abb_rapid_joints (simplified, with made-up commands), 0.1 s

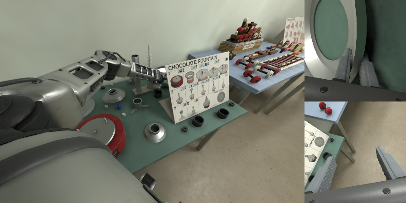R joints 132 71 -95 110 -93 83 40, 473 -326 438, 71 2 -70, 1 -100 -1, 70. L joints 82 36 -119 55 -121 24 -27, 686 355 28, 69 11 -71, -70 -13 -70, 15. Torso joints 333. Base. Head 35 45. Camera 107 47 488, 58 41 -71, 57 -82 0
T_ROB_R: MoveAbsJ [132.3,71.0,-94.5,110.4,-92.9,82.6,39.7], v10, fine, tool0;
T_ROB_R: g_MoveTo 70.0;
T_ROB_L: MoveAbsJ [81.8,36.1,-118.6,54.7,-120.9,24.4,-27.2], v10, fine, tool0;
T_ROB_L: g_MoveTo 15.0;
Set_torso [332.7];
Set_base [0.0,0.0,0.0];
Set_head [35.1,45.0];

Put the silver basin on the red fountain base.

T_ROB_R: MoveAbsJ [132.3,71.2,-94.5,110.5,-92.9,82.7,39.7], v10, fine, tool0;
T_ROB_L: MoveAbsJ [83.5,37.2,-118.5,57.0,-121.8,25.6,-26.6], v100, fine, tool0;
T_ROB_L: g_MoveTo 0.5;
Set_base [0.1,0.0,0.0];
